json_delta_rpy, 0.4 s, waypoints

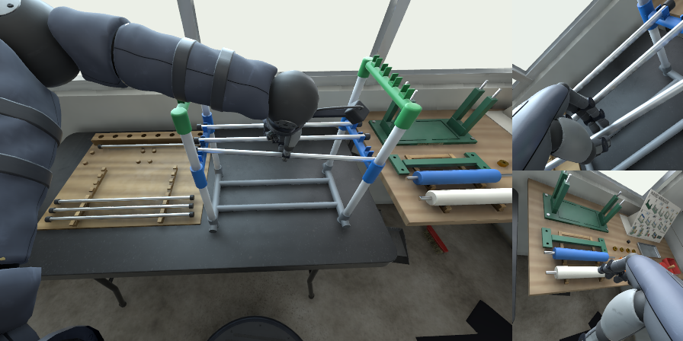R 381 -440 343, 0 0 -100, 88 -48 0, 96, tips 15 -12 123, 21 106 124, 4 106 125, -13 107 122, -28 104 102. L 497 -25 261, 0 0 -100, -100 -3 0, 9, tips 15 -33 125, 24 -57 126, 6 -57 126, -10 -40 66, -22 -39 60. Base. Head 6 49. Camera 128 7 610, 66 6 -75, 10 -100 0

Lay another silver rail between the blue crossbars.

{"left": {"position": {"x": -0.1, "y": 0.0, "z": -0.3}, "grip": 0.00, "thumb": {"thumb_x": 2.0, "thumb_y": -20.4, "thumb_z": -6.9}, "index": {"index_x": -2.0, "index_y": 8.0, "index_z": -2.9}, "middle": {"middle_x": -0.9, "middle_y": 9.8, "middle_z": -4.8}, "ring": {"ring_x": 0.0, "ring_y": 0.0, "ring_z": -3.0}, "little": {"little_x": 1.0, "little_y": 0.0, "little_z": -3.0}}, "head": {"pan": 0.1, "tilt": 0.0}}
